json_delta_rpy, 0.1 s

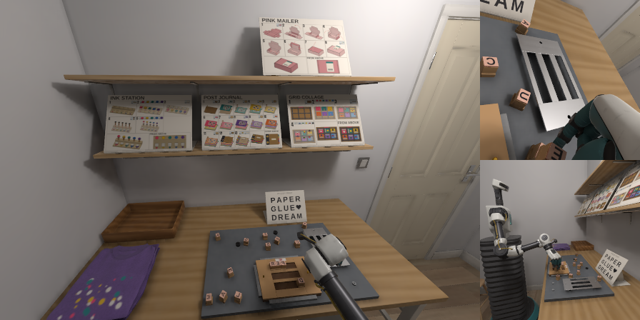R 426 -482 106, -2 2 -100, 56 -83 -3, 7, tips 16 31 124, 16 61 125, 7 45 63, -10 43 56, -22 42 51. Base. Camera 80 -30 757, 90 -24 -37, -26 -96 0

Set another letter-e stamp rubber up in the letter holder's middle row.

{"arm": {"position": {"x": 7.4, "y": 24.9, "z": 0.3}, "rotation": {"roll": 0.5, "pitch": 0.3, "yaw": 6.5}, "grip": 0.00}}
